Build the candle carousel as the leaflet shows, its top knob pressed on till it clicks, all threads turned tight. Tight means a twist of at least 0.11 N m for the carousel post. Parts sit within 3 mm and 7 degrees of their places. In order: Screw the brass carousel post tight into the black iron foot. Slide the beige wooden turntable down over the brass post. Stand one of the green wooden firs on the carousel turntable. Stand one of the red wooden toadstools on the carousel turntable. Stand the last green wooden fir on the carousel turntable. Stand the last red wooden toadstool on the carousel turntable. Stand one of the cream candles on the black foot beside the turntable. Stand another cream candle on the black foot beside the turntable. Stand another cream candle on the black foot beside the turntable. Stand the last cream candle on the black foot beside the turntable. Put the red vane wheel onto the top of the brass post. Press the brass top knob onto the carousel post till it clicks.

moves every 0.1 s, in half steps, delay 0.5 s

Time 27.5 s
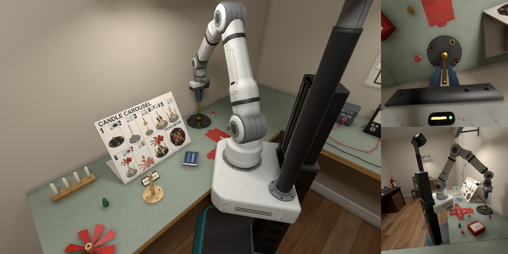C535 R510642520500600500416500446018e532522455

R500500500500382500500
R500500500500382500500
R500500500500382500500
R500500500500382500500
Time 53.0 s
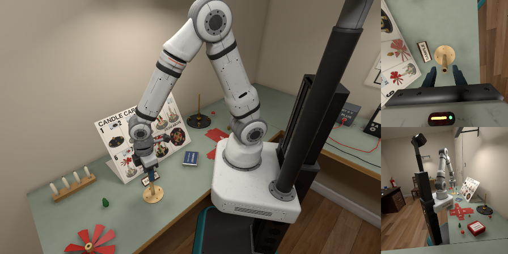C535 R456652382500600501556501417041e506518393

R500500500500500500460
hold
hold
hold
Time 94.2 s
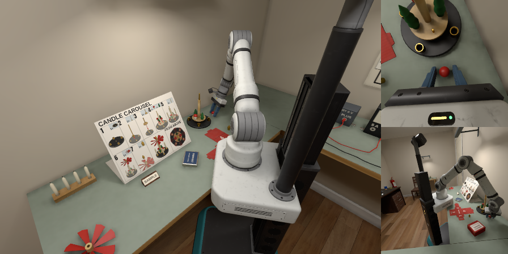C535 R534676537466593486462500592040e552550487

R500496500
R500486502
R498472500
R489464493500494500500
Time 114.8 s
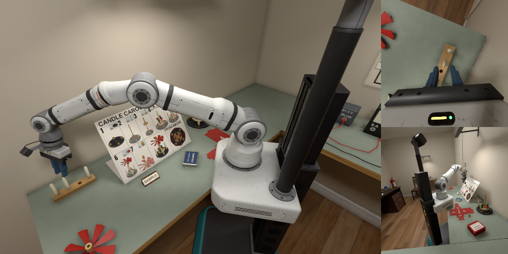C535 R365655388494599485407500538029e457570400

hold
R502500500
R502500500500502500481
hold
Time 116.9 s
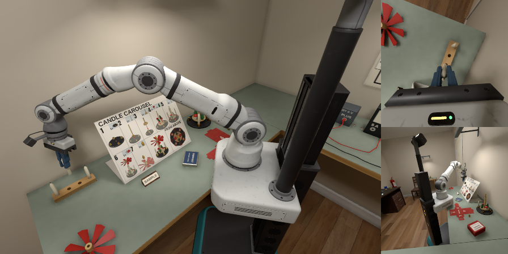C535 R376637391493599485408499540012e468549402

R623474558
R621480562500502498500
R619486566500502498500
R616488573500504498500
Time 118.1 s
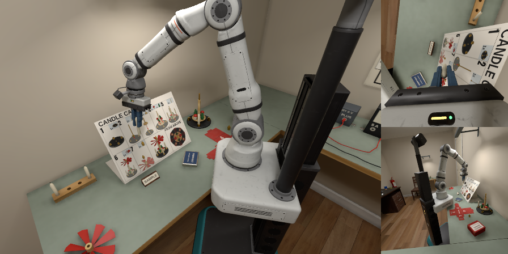C535 R446620428492598484411500546012e523511413

R593516603
R593516605502504500500
R593516605
R593514603502504498500
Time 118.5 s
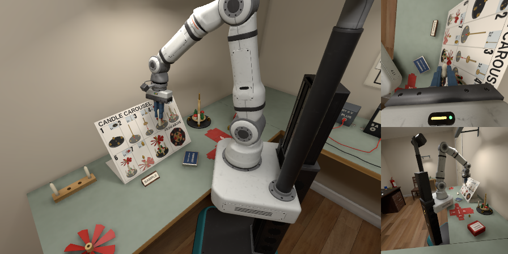C535 R465622448492598485412500548012e532509416

R593516603
R593516603502504498500
R593518605502504500500
R593520605
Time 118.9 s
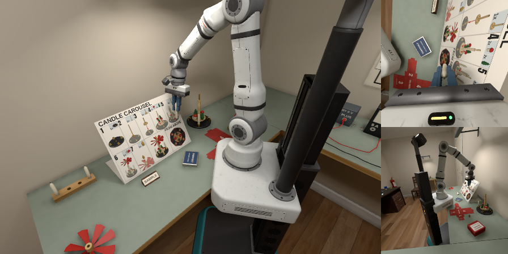C535 R484625468491598485414500550012e536509421

R589530603500502500500
R585542602500504498500
R576564595502504498500
R565582586
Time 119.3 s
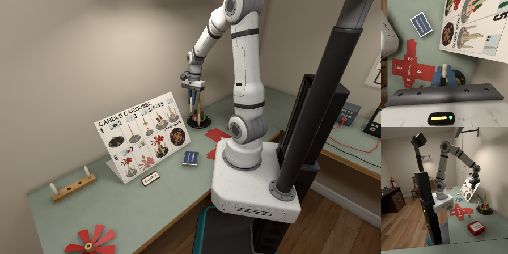C535 R503628488491598485415500553012e538511431

R545596568502502500500
R525598550
R509580529
R504554516
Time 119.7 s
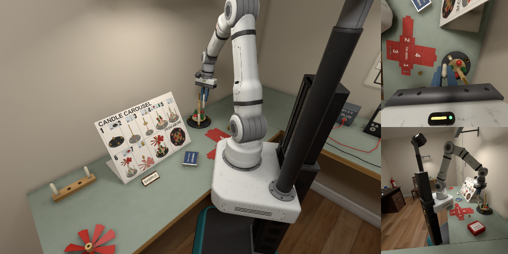C535 R520636507490598485416500555012e540517448

R501526506
hold
hold
hold
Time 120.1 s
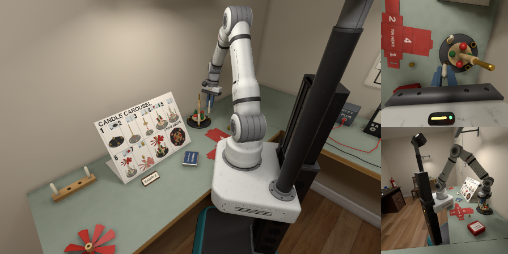C535 R526654518490598485417500555012e541528465

R498508500
R496518502498502500500
R496522500
R498520500
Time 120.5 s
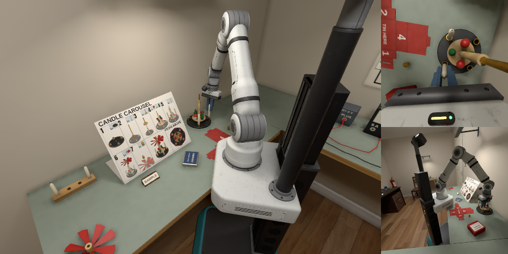C535 R526657519490599486417500555012e540529467

R500518498
R500518500
R500518500
R500516500
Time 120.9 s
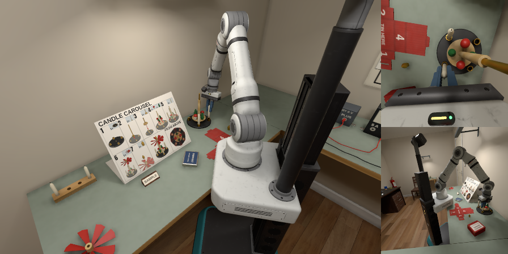C535 R525660519490598485417500556012e540531469

R500510500
hold
hold
hold
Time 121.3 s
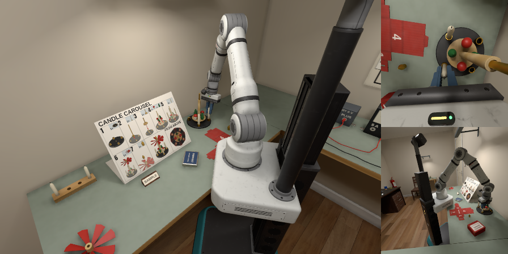C535 R525664519490598485417500556012e540533471

R500500502500500500517
hold
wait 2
R500500498
hold
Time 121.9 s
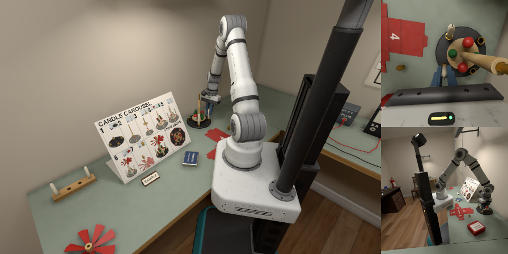C535 R525665519490598485417500556012e539534472

R502490504
R507476511
R509456513500498500500
R507438507500496500500
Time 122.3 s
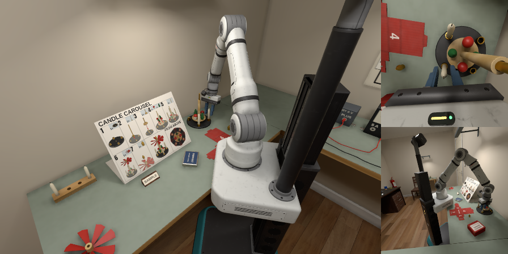C535 R525665519490598485417500556029e539534472

R495424488500494500500
R476418460500492500500
R456426428500498500500
R444440405500510498500
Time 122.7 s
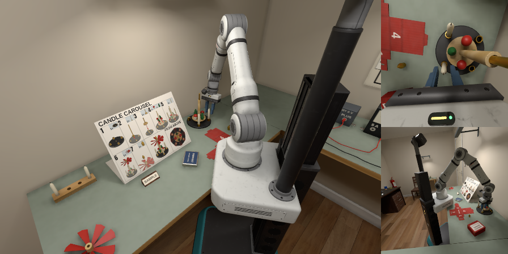C535 R527661520490598485417500556029e540532470

R433458394502522498500
R423474393504528498500
R415486392504530498500
R411492395502528498500
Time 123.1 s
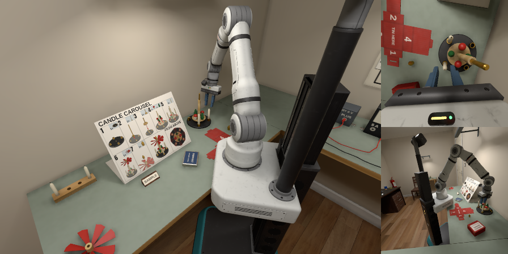C535 R522645513491598485415500553029e540522457

R407494399502526498500
R405494401502526498500
R403496401502524498500
R403496401500524498500
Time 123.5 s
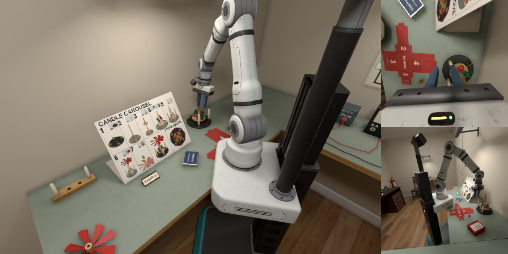C535 R507639492491599490425500567029e536514439

R403498399500524496500
R401496402502524498500
R401496402502524498500
R403496401500524498500
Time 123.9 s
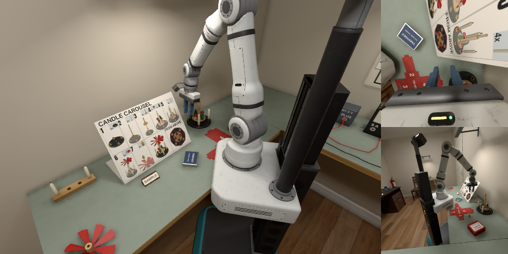C535 R489638472491599494438500579029e532511427

R403498399500524496500
R401498400500524496500
R401498400500524498500
R401498402500524498500
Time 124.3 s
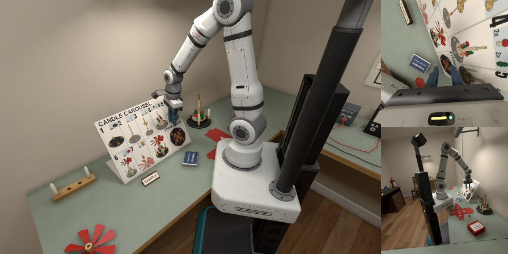C535 R469637452493600497452500588029e526511419

R403498401500522496500
R401498400500522496500
R399500402500524498500
R398502406500524498500
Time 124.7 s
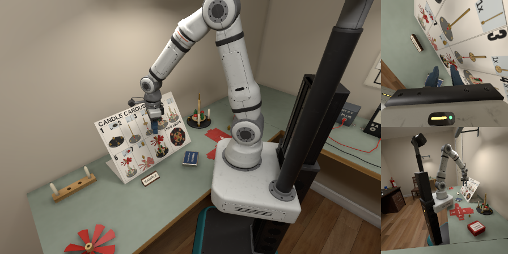C535 R450636432495600498468500595029e516513414

R393510416500522496500
R384518429500518496500
R377530452500516498500
R373542477500512500500
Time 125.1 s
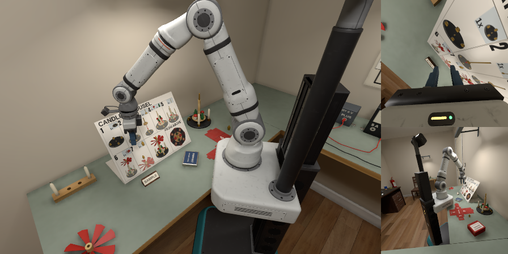C535 R430635412497600500483500599029e503518407

R379550500500508500500
R391552519
R416546527
R443534528
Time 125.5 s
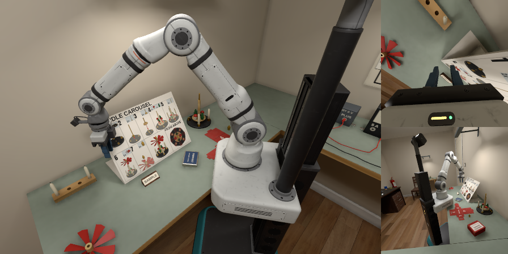C535 R407638398500600500497500600029e485530401

R468520519
hold
R496502502
hold
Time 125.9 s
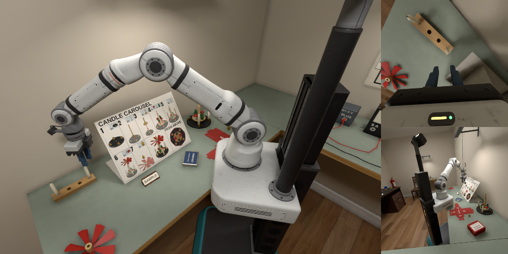C535 R385648400501600500501500600029e468549402

hold
R502518500
R502538500
R502562500
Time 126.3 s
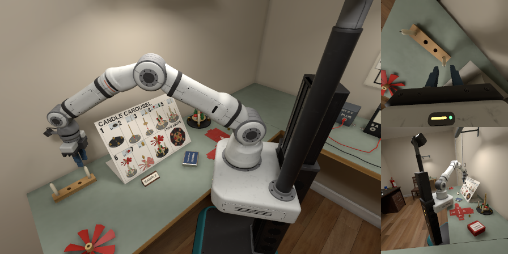C535 R381651402500600500500500600029e465553403

R500572500
R502562500
R502542500
R500520500
hold
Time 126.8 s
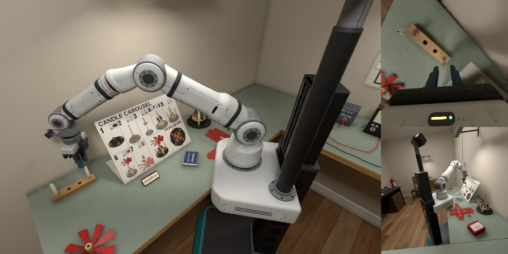C535 R381656402500600500500500600029e463556403

hold
hold
hold
hold
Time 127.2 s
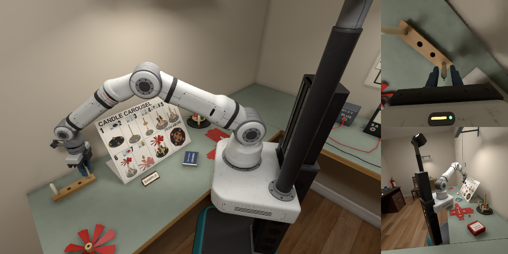C535 R381667402500600500500500600029e461561403

R502500500498500500481
hold
hold
hold
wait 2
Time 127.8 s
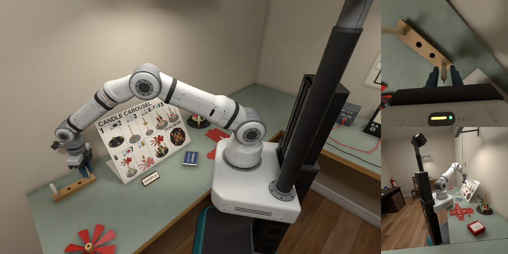C535 R381667402500600500500500600029e461561403

R500488500
R500472500500500500497
R506448497
R516426494
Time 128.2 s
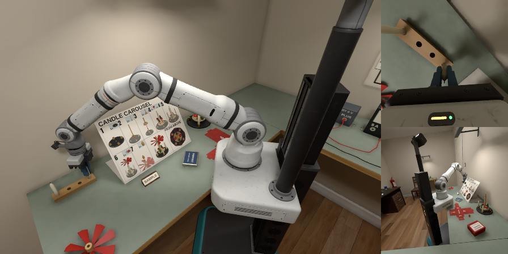C535 R381667402500600499500501600012e461561403

R535408486500502500500
R558402478500506500500
R576400474500508500500
R586400477502508500500
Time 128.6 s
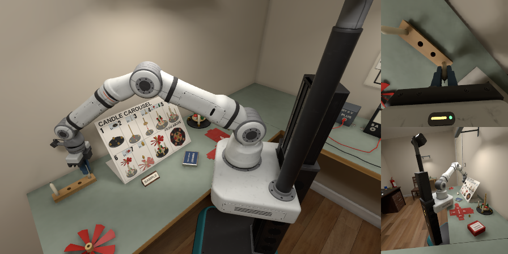C535 R382662402500600499500501600012e462558403

R594406490502506498500
R602416512500506498500
R606434535498506498500
R610450557500506498500
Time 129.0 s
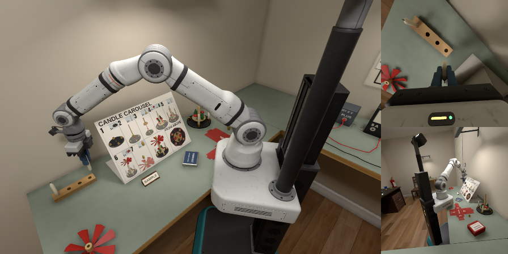C535 R392643398500600499504501600012e474541401

R608466571500506498500
R607478582
R603486588500502500500
R602490592502502500500
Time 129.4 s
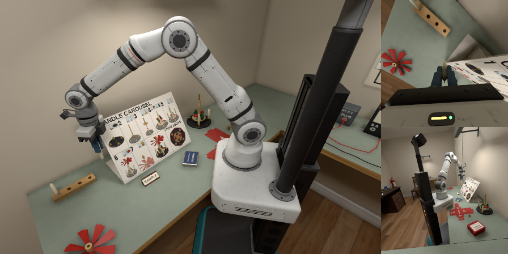C535 R412626400499600500508500600012e494524402

R600492594502504498500
R600494594
R600494594500502498500
R600494594500502500500
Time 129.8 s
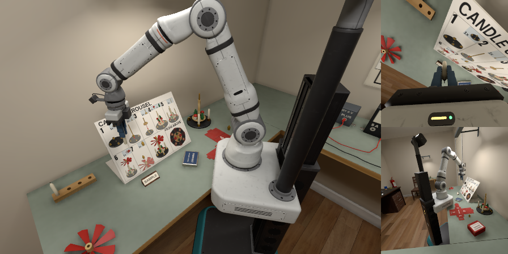C535 R434621415499600499511501599012e513514408

R598494594500504500500
R596498597
R593506601502504498500
R587514608502506498500
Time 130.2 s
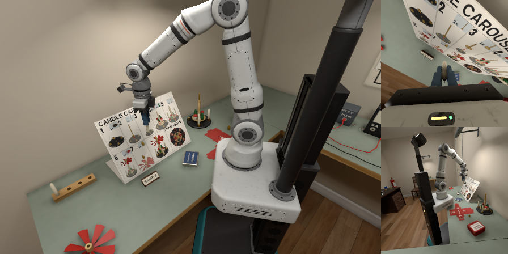C535 R454620434500600499513501599012e528509411

R578526613502508498500
R566538616502508498500
R554550617502508500500
R540560619502510500500
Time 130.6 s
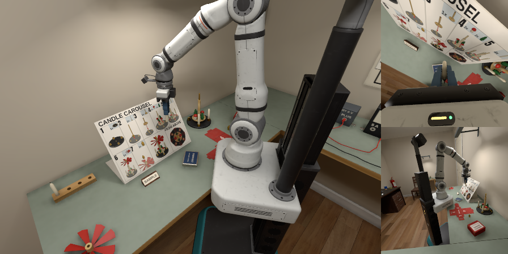C535 R474619452499600499515501599012e538508412

R530570618502512498500
R518576615502512498500
R512582613502514500500
R510582614502514500500
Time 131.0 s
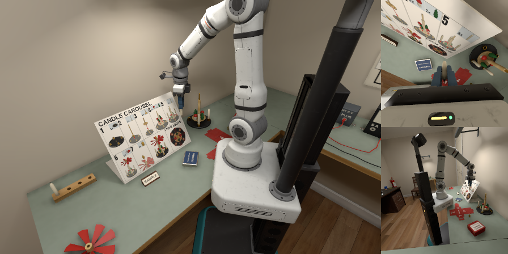C535 R488626475500600499520501598012e535509421

R509580608502512500500
R506574600502512500500
R504560580502510500500
R504544558500508500500
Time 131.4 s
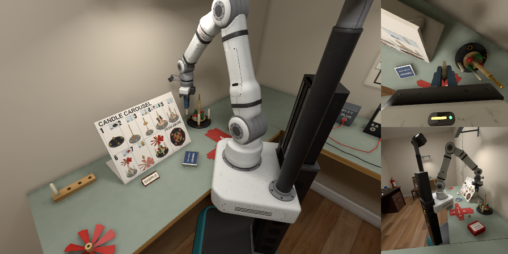C535 R492640497500600499529501596012e527517441

R503526534
hold
R500502504502500500500
hold
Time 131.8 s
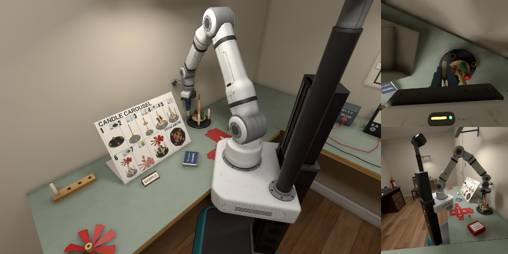C535 R494655517500600499537501593012e522529460

hold
R502508500
R502516498
R502522498
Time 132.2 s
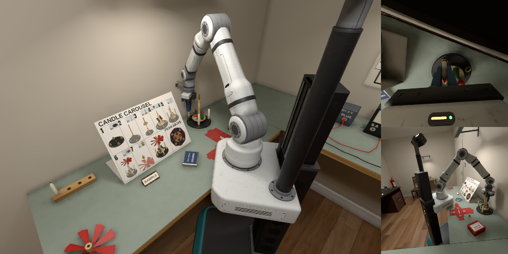C535 R494658521500600499538501592012e521532464

R500520500
R500518500
R500516500
R500518500
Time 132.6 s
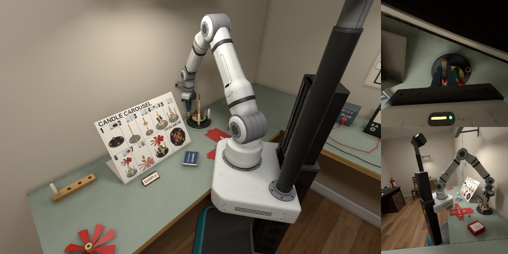C535 R494660521500600500538500592012e521533465

R500516500
R500510500
hold
hold
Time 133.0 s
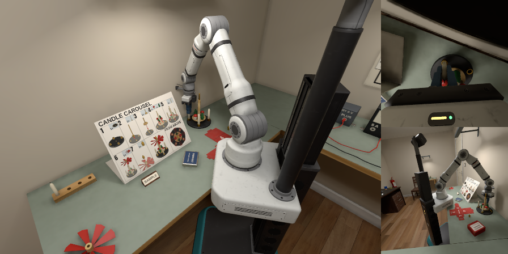C535 R494663521500600500538500592012e520535467

R500502500500500500518
hold
hold
hold
hold
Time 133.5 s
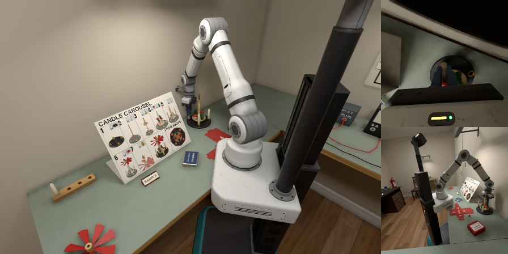C535 R494665521500600500538500592012e519536468

hold
R504488500
R508472497
R509444491
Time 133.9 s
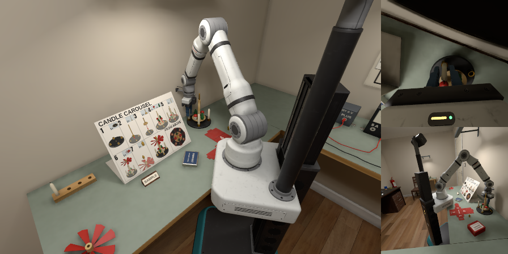C535 R494666521500600500538500592030e519536468

R506416483
R499390472500498500500
R488376461500496500500
R479372456500494502500
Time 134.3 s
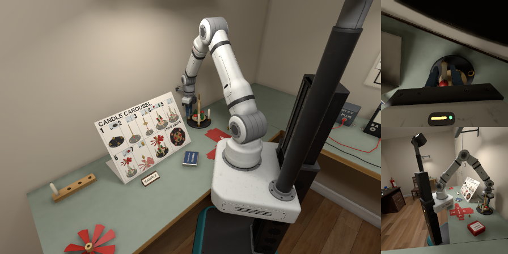C535 R495663521500600500538500592030e520534466

R473372453500494502500
R468378445500492502500
R457388432500490502500
R443408417500488504500
